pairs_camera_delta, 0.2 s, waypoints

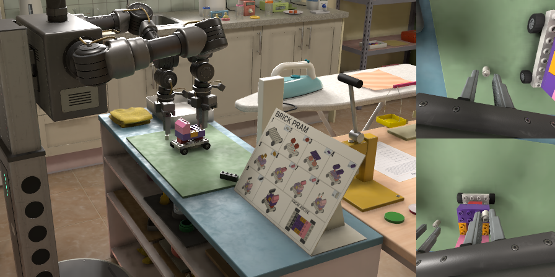R -21 -54 2072, 0 93 38, 72 26 -64, 14. L -162 -37 2173, 0 93 37, 28 36 -89, 27. Base. Camera 842, 0 -93 -38

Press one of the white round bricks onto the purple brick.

R: position x=-1 y=+5 z=+2 grip=-14 | L: position x=+0 y=+0 z=+0
